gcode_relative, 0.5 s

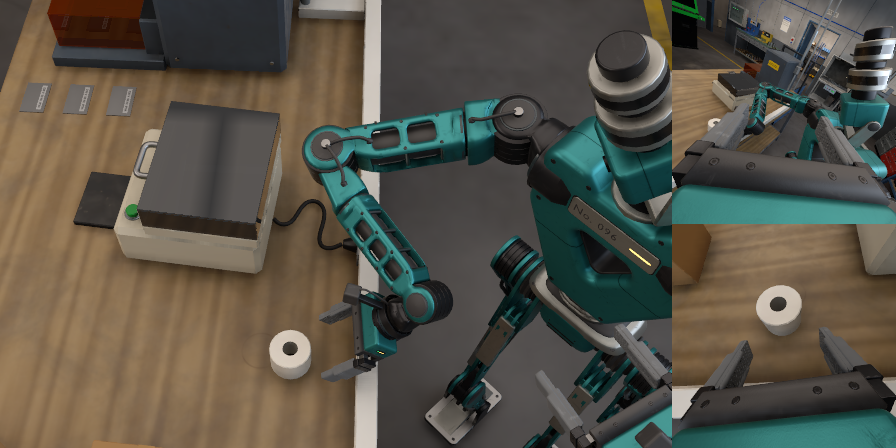R 452 -226 54, 53 -45 -71, -65 -76 0, 94. L 383 109 459, -30 -95 -13, -94 26 23, 94. Camera 849 174 1303, -38 -38 -84, -73 68 2

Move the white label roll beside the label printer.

T1 G91 G1 X40.5 Y-34.7 Z-9.8
